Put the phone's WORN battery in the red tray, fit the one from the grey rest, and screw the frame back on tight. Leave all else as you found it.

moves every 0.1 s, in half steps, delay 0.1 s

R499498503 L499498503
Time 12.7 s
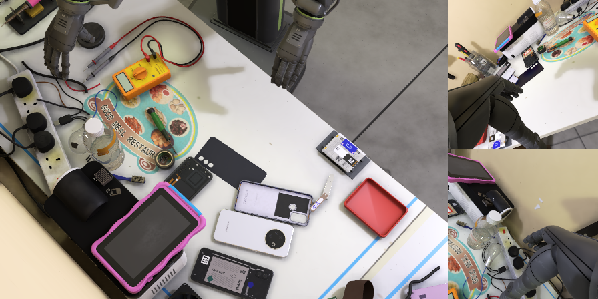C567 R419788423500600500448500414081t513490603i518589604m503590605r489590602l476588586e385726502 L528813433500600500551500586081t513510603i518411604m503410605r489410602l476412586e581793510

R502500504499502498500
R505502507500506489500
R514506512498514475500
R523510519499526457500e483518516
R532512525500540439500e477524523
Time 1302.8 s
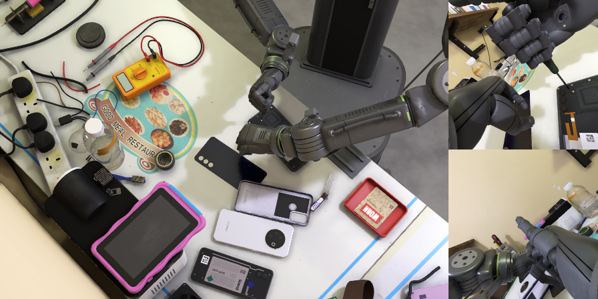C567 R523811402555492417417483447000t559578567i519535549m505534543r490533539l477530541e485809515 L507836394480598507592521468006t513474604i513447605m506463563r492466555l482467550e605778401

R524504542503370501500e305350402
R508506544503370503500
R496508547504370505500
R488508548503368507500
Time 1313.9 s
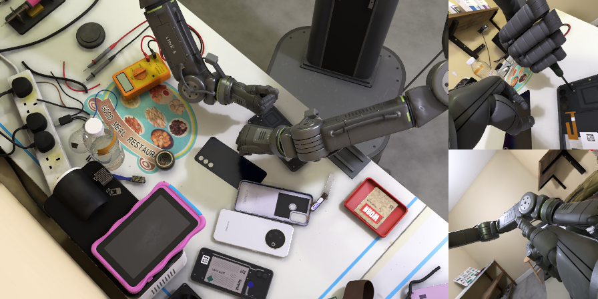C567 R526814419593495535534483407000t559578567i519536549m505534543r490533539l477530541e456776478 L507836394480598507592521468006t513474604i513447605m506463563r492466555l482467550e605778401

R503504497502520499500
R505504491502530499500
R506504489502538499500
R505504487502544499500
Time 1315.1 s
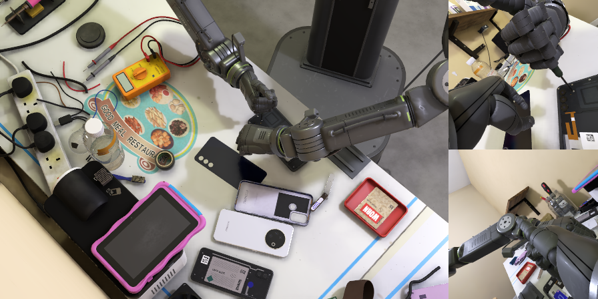C567 R528814410595495470469483406000t559578567i519536549m505534543r490533539l477530541e459788500 L507836394480598507592521468006t513474604i513447605m506463563r492466555l482467550e605778401

R496502486501552497500
R496502486501554497500
R494502485501556497500
R491502484501560497500
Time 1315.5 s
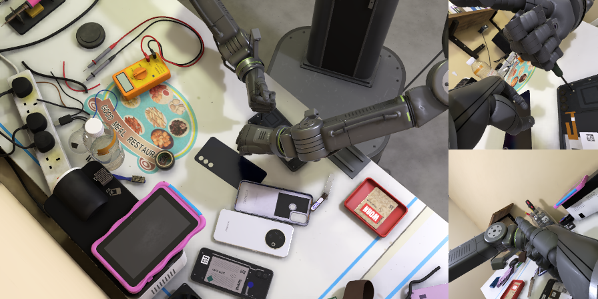C567 R526814406582495443443483420000t559578567i519535549m505534543r490533539l477530541e470800510 L507836394480598507592521468006t513474604i513447605m506463563r492466555l482467550e605778401

R489502485501564497500
R486504486499566498500
R485504489499568498500e618554518
R483504490501568497500e614546504
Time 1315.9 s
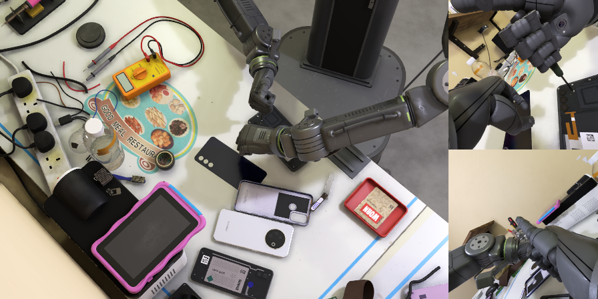C567 R523814403557495418418483445000t559578567i519536549m505534543r490533539l477530541e489811517 L507836394480598507592521468006t513474604i513447605m506463563r492466555l482467550e605778401

R483504490501568497500
R482504493501566497500
R482502494501566497500e597526468
R481502497499566498500e581518455
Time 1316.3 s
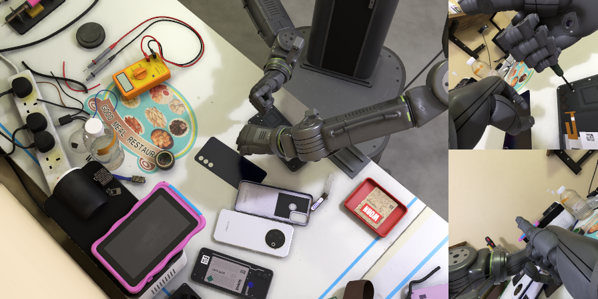C567 R519814400521495402403483480000t559578567i519535549m505534544r490533539l477530541e507817515 L507836394480598507592521468006t513474604i513447605m506463563r492466555l482467550e605778401

R481502497499566498500e578514448
R482502499499562498500
R483502501499556498500
R486502504499548498500
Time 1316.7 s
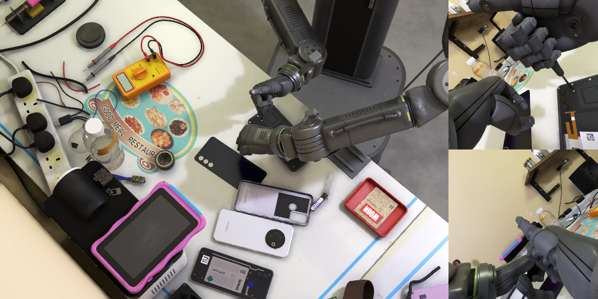C567 R514814399484495401403483516000t559578567i519535549m505534543r490533539l477530541e520819506 L507836394480598507592521468006t513474604i513447605m506463563r492466555l482467550e605778401

R489502505499538498500
R493498503499524498500
R496494502
R498490501
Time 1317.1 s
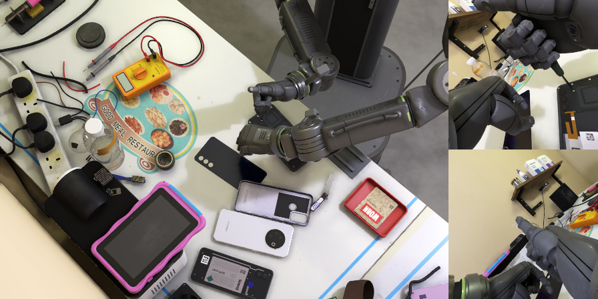C567 R512814400465495406408483535000t559578567i519535549m505534543r490533539l477530541e526818502 L507836394480598507592521468006t513474604i513447605m506463563r492466555l482467550e605778401

R501486502
R501490502
hold
hold
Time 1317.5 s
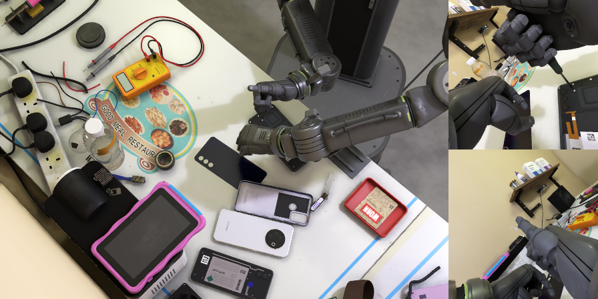C567 R511812400464495407408484536000t559578567i519535549m505534543r490533539l477530541e526818502 L508836394480598507592521468006t513474604i513447605m506463563r492466555l482467550e605778401

hold
hold
R499498503
hold
hold
R499500503
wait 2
R513498501500458500500
R529496501498416501500e384496570
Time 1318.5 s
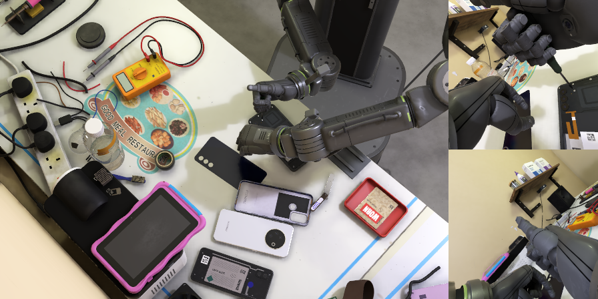C567 R512812399469495405406484532000t559578567i519535549m505534543r490533539l477530541e525818503 L508836394480598507592521468006t513474604i513447605m506463563r492466555l482467550e605778401

R541494509498384501500e329480583
R544496516498372501500e301456564
R543498525500370500500e290430536
R541498531500368500500e286406497
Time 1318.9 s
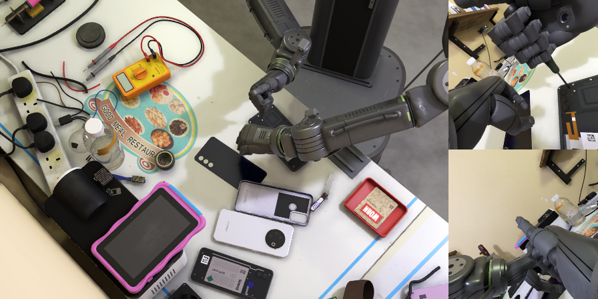C567 R521811401537493408408483464000t559578567i519535549m505534543r490533539l477530541e494813515 L507836394480598507592521468006t513474604i513447605m506463563r492466555l482467550e605778401

R535500537501368502500e286378451
R526504541502368504500e303352403
R510506544504370505500
R498508546504370505500
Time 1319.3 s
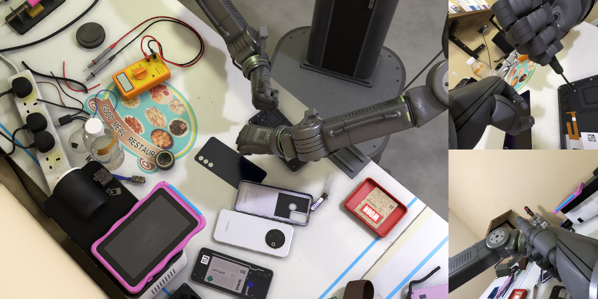C567 R529811408591492459458481411000t559578567i519535549m505534543r490533539l477530541e461792502 L507836394480598507592521468006t513474604i513447605m506463563r492466555l482467550e605778401

R488508548504368505500
R486510549505372507500
R487510536506408508500
R491508521505448507500
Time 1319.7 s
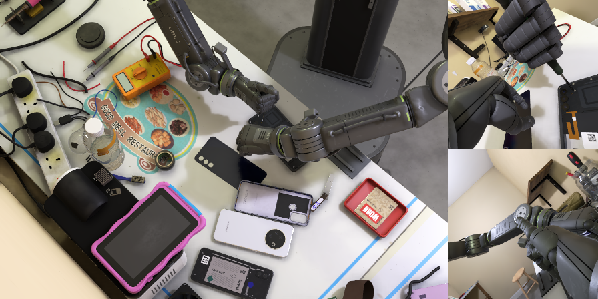C567 R527813418596493527525483405000t559578567i519535549m505534543r490533539l477530541e455777481 L507836394480598507592521468006t513474604i513447605m506463563r492466555l482467550e605778401

R498504510502480504500
R502502504
R503502501
R503504501
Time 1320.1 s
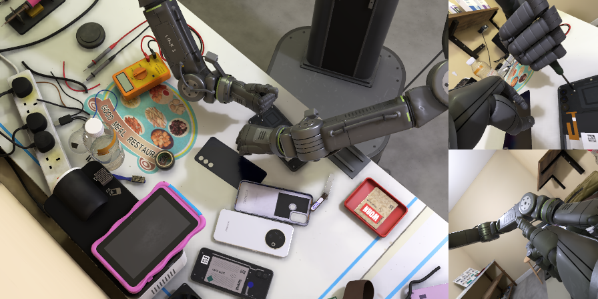C567 R526813419594494535534484407000t559578567i519535549m505534543r490533539l477530541e455776478 L507836394480598507592521468006t513474604i513447605m506463563r492466555l482467550e605778401

hold
hold
R503496501
R503492501
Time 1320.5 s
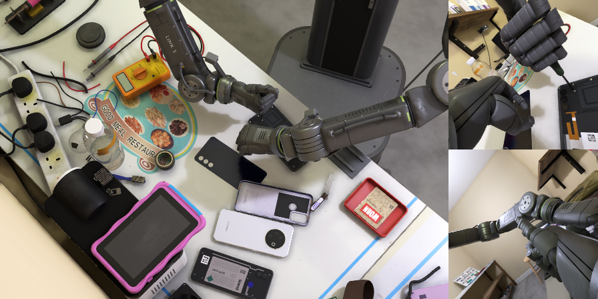C567 R526814419594495535534484407000t559578567i519535549m505534543r490533539l477530541e456776478 L507836394480598507592521468006t513474604i513447605m506463563r492466555l482467550e605778401

hold
R503492501
hold
hold
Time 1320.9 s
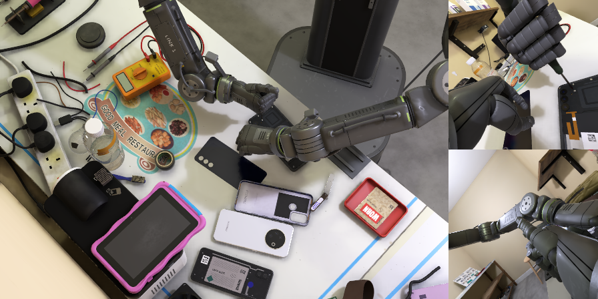C567 R526813419594495535534484407000t559578567i519535549m505534543r490533539l477530541e455776478 L507836394480598507592521468006t513474604i513447605m506463563r492466555l482467550e605778401

R503500501
R503502501
R503504501
hold
R503504501
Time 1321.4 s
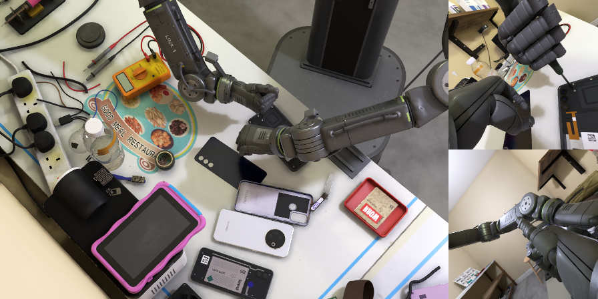C567 R526813419594494535534484407000t559578567i519535549m505534543r490533539l477530541e455776478 L507836394480598507592521468006t513474604i513447605m506463563r492466555l482467550e605778401

hold
R503502501
hold
hold
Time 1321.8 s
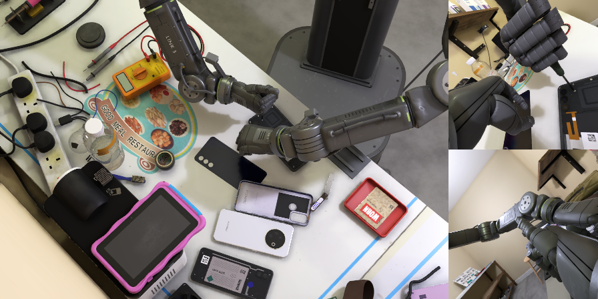C567 R526814419594495535534484407000t559578567i519535549m505534543r490533539l477530541e456776478 L507836394480598507592521468006t513474604i513447605m506463563r492466555l482467550e605778401

R501502502
R501504502
R502506499500510500500
R505504496502520499500
R505504491502530499500
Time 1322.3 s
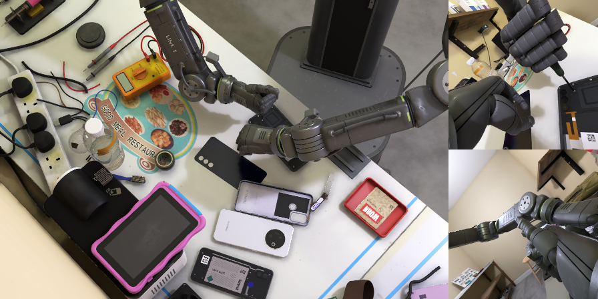C567 R527814418595495531529483406000t559578567i519536549m505534544r490533539l477530541e455776479 L507836394480598507592521468006t513474604i513447605m506463563r492466555l482467550e605778401

R504504490501538497500
R504504488501544497500
R505504487502548499500
R505504485502548499500
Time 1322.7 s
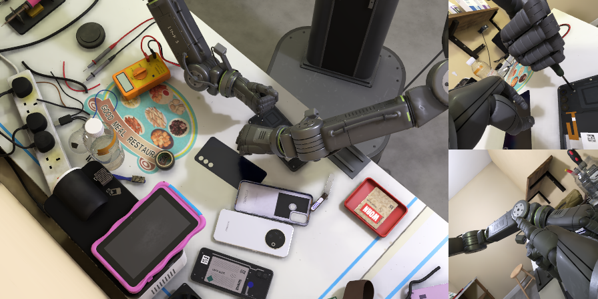C567 R528814415600495507506483402000t559578567i519536549m505534544r490533539l477530541e454779487 L507836394480598507592521468006t513474604i513447605m506463563r492466555l482467550e605778401

R503504486502548499500
R500504485501548497500
R500504485501548497500
R500504485501550497500
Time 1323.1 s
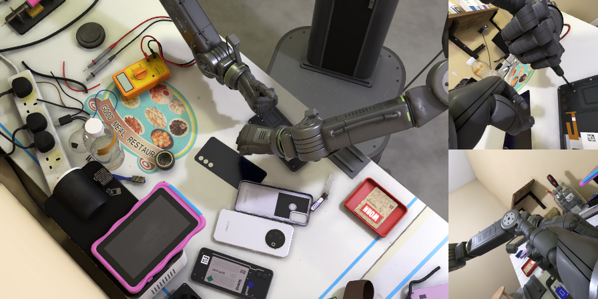C567 R528814411598495480479483404000t559578567i519536549m505534544r490533539l477530541e456785496 L507836394480598507592521468006t513474604i513447605m506463563r492466555l482467550e605778401

R498504486501550497500e536552554
R496504486499550498500
R496504486499550498500
R496504486499550498500
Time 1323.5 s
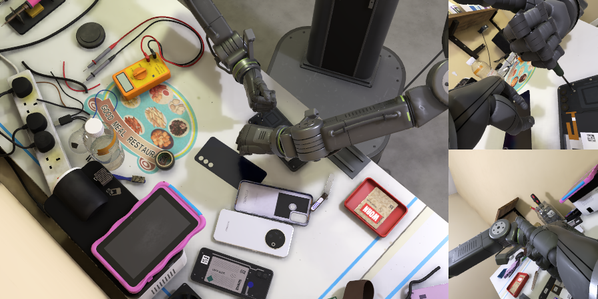C567 R527814408588495452452483414000t559578567i519536549m505534544r490533539l477530541e463794505 L507836394480598507592521468006t513474604i513447605m506463563r492466555l482467550e605778401

R495504487501552497500
R492504486501554497500
R490504487499556498500
R488504488499556498500
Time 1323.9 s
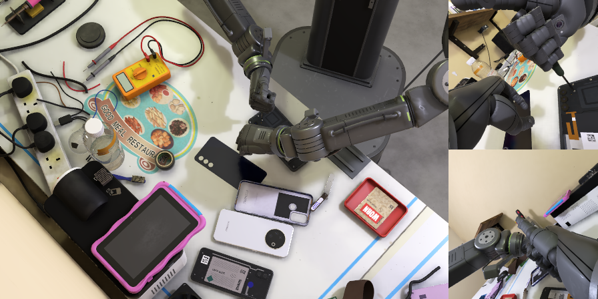C567 R525814404570495428429483432000t559578567i519536549m505534543r490533539l477530541e478805514 L507836394480598507592521468006t513474604i513447605m506463563r492466555l482467550e605778401

R486504488499558498500e600550521
R485504489501558497500e597542509
R485504491501558497500
R484504494499556498500
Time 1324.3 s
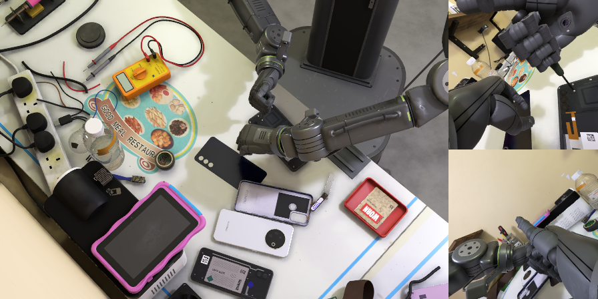C567 R521814402542495409410483459000t559578567i519536549m505534544r490533539l477530541e494813517 L507836394480598507592521468006t513474604i513447605m506463563r492466555l482467550e605778401

R484504494499556498500
R485504495499556498500
R483504496499556498500e579520467
R482504499499556498500e562514457
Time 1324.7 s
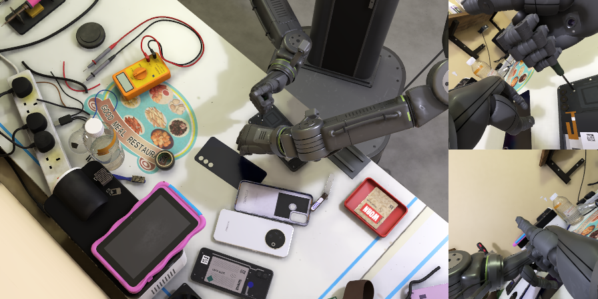C567 R518814400511495401402483490000t559578567i519536549m505534544r490533539l477530541e510817514 L508836394480598507592521468006t513474604i513447605m506463563r492466555l482467550e605778401

R482504499499556498500e560510451
R483504501499554498500
R486504502498550501500
R486504504497544499500
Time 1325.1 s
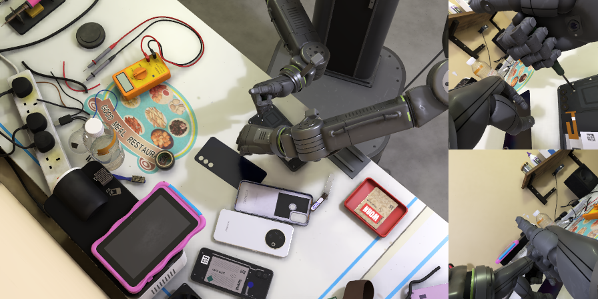C567 R513814400480495402404484521000t559578567i519536549m505534544r490533539l477530541e520818506 L508836394480598507592521468006t513474604i513447605m506463563r492466555l482467550e605778401

R489502505497536499500
R493498503497524499500
R496494502
R498490501
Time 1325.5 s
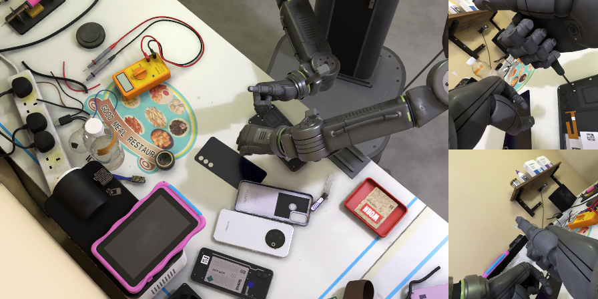C567 R511814400464495407408484536000t559578567i519535549m505534543r490533539l477530541e526818502 L507836394480598507592521468006t513474604i513447605m506463563r492466555l482467550e605778401

R499488503
R499490503
hold
hold
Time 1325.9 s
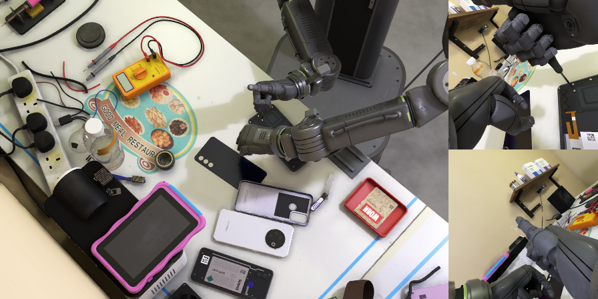C567 R511812400464494407408484537000t559578567i519535549m505534543r490533539l477530541e526818502 L508836394480598507592521468006t513474604i513447605m506463563r492466555l482467550e605778401

hold
R515498500500458500500
R529496501500416500500e376496565
R541496509500384500500e316478577
R544496516500372500500e291454560
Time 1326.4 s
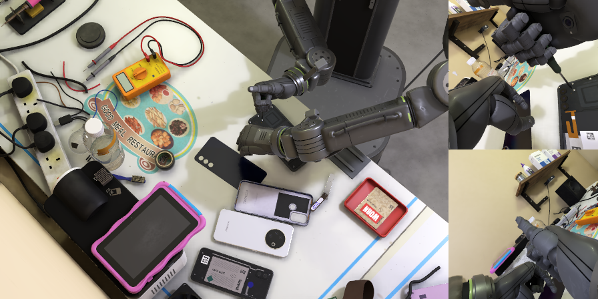C567 R515812399491494401402484510000t559578567i519535549m505534543r490533539l477530541e511818510 L508836394480598507592521468006t513474604i513447605m506463563r492466555l482467550e605778401

R543498525500368500500e286428533
R541498531498368501500e290404497
R534500535501368502500e295378451
R523504540503370503500e313354405
